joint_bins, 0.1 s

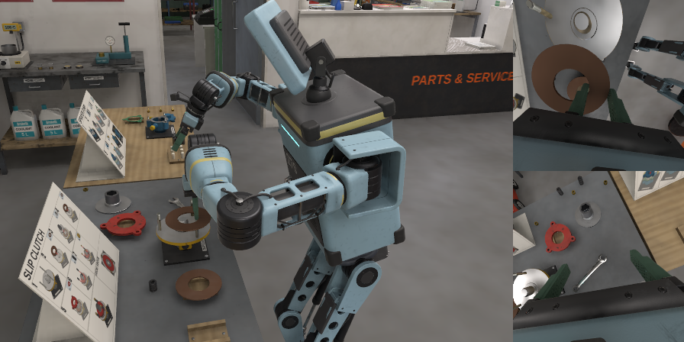R joints 102 78 -76 133 -110 87 66, 426 -359 248, 50 -11 -86, -20 -98 1, 110. L joints 99 21 -80 110 -93 99 -2, 387 43 182, 0 0 -100, -100 1 0, 35. Torso joints 489. Base. Camera 514 1128 855, -22 -87 -44, -97 24 2

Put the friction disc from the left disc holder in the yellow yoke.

128 128 128 128 128 128 128 255 128 115 126 117 126 127 131 63 128 128 128 128
